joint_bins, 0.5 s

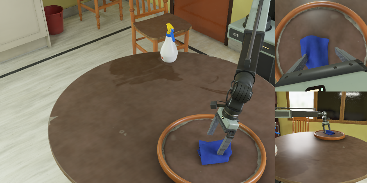R joints -31 319 -16 -81 -119, 840 394 69, 28 -15 -95, -49 -87 0, 110. Torso joints 572. Camera 1758 1065 1145, -49 -64 -59, -78 63 -3

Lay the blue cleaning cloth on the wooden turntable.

128 128 128 128 128 255 159
